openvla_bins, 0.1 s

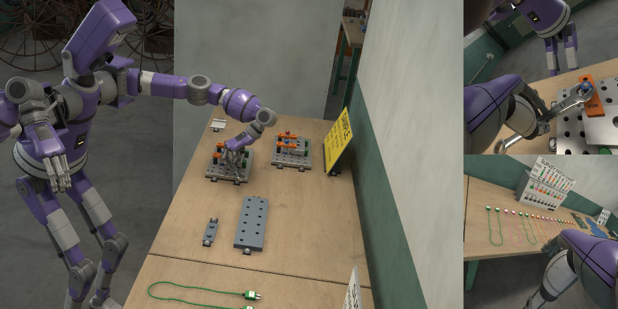R -446 53 1158, -7 87 48, 64 41 -65, 96, tips 15 -12 123, 21 106 124, 4 106 125, -13 107 122. L 4 32 1745, -11 86 50, 95 -6 31, 13, tips 15 -33 125, 23 -61 126, 6 -60 125, -11 -43 55. Base. Camera 954, 7 -87 -48

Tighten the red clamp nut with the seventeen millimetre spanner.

128 128 128 128 128 128 255 128 128 128 128 128 128 128 128 128 128 128 128 130 130 124 128 128 128 0 128 128 128 128 128 128 128 128 128 128 128 128 128 128 128
